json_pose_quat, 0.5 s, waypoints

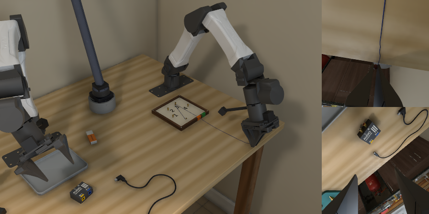R 324 -335 129, 59 19 -78, 24 89 40, 75. L 517 241 18, 44 -4 -90, 2 100 -3, 9. Camera 1001 -579 792, -62 54 -57, 66 76 0
{"right": {"position": [0.324, -0.335, 0.129], "rotation": [0.290, 0.180, 0.927, 0.158], "gripper": 0.075}, "left": {"position": [0.517, 0.241, 0.018], "rotation": [0.225, 0.005, 0.974, -0.019], "gripper": 0.009}}

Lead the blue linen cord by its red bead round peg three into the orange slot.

{"left": {"position": [0.492, 0.251, 0.014], "rotation": [0.233, 0.006, 0.972, -0.017], "gripper": 0.006}}
